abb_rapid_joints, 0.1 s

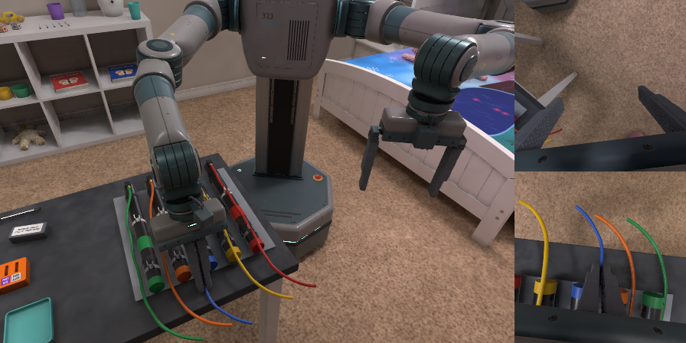R joints 88 9 -100 38 -81 66 -5, 867 -98 735, 22 15 -96, 55 -83 -1, 5. L joints 96 39 -86 83 93 -98 44, 687 276 883, 0 0 -100, 0 100 0, 128. Torso joints 541. Camera 1230 51 1325, -77 -9 -63, -13 99 1
T_ROB_R: MoveAbsJ [87.7,8.6,-100.5,38.0,-81.3,65.7,-4.7], vmax, fine, tool0;
T_ROB_R: g_MoveTo 4.8;
T_ROB_L: MoveAbsJ [95.8,39.1,-85.7,83.1,93.4,-98.3,44.3], vmax, fine, tool0;
T_ROB_L: g_MoveTo 128.0;
Set_torso [541.3];

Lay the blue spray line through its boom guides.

T_ROB_R: MoveAbsJ [87.7,8.6,-100.5,37.9,-81.3,65.7,-4.8], vmax, fine, tool0;
T_ROB_R: g_MoveTo 0.0;
